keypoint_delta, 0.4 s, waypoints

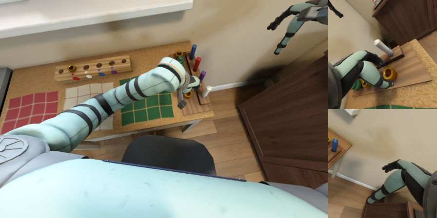R 329 275 314, 0 100 0, 12 0 99, 81, tips 13 -10 103, 18 89 104, 3 90 105. L 93 443 222, 0 100 0, -85 0 -52, 50, tips 12 -8 105, 18 -70 105, 3 -71 105. Base. Head 7 59. Camera 1258, -3 95 31, 100 3 0

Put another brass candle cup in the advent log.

R500500500500500500500500500 L500517500496500498504500502t500501500i500500501 B500500500
